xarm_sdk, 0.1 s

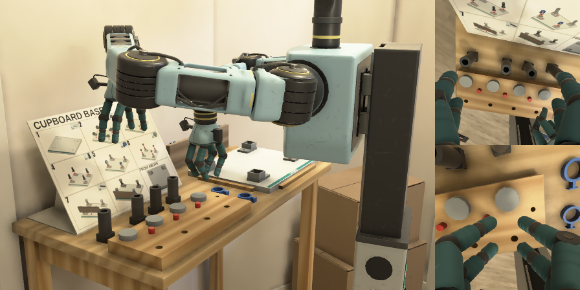R 346 2 86, -1 -1 -100, -35 -94 2, 23, tips 19 -20 131, 19 20 131, -19 20 131, -19 -20 131. L 514 124 208, 0 0 -100, 0 -100 0, 112, tips 19 66 131, 19 -66 131, -19 -66 131, -19 66 131. Base. Camera -163 1160 512, 37 -89 -27, -92 -38 0
right.set_servo_cartesian([346.1, 2.1, 85.9, 179.1, 0.0, -20.6])
right.set_gripper_position(176)
right.move_thumb(18.8, -19.7, 130.8)
right.move_index(18.6, 19.7, 131.1)
right.move_middle(-18.6, 19.9, 131.0)
right.move_ring(-18.6, -19.9, 130.9)
left.set_servo_cartesian([513.6, 123.7, 207.7, -180.0, 0.1, 0.0])
left.set_gripper_position(850)
left.move_thumb(18.6, 66.1, 131.0)
left.move_index(18.6, -66.1, 131.0)
left.move_middle(-18.6, -66.1, 131.0)
left.move_ring(-18.6, 66.1, 131.0)
base.move(0.0, 0.0, 0.0)

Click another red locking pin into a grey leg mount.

right.set_servo_cartesian([337.2, 42.3, 59.5, 180.2, 0.0, -12.6])
right.move_thumb(18.8, -19.6, 130.8)
right.move_index(18.6, 19.6, 131.2)
right.move_middle(-18.6, 19.3, 131.4)
right.move_ring(-18.6, -19.2, 131.2)
left.set_servo_cartesian([513.4, 123.9, 207.4, -180.0, 0.1, 0.0])
base.move(-0.1, 0.1, 0.0)
